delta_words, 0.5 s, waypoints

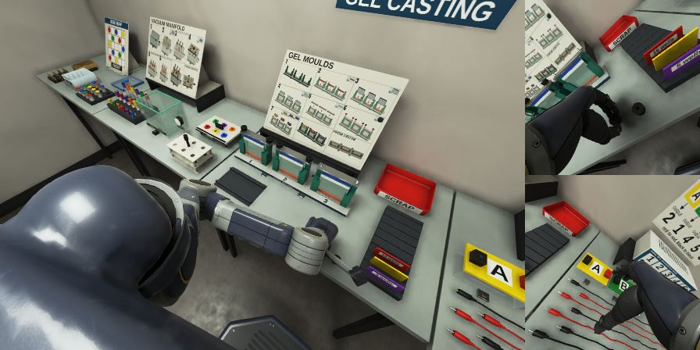R 539 414 40, 0 100 0, 60 0 80, 96, tips 15 -12 123, 21 106 124, 4 106 125, -13 107 122, -28 104 102. L 166 587 243, 3 100 4, -60 5 -80, 17, tips 14 -29 124, 24 -61 125, 7 -61 125, -9 -40 59, -21 -40 54. Base. Head 37 49. Camera 617, 0 75 66, 100 0 0

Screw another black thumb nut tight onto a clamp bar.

R right 0 L right 21 up 106 away 173 tipnear 1 ccw 1 close 15t502485496i499507498m499507498r499497497l500499498 B500500500
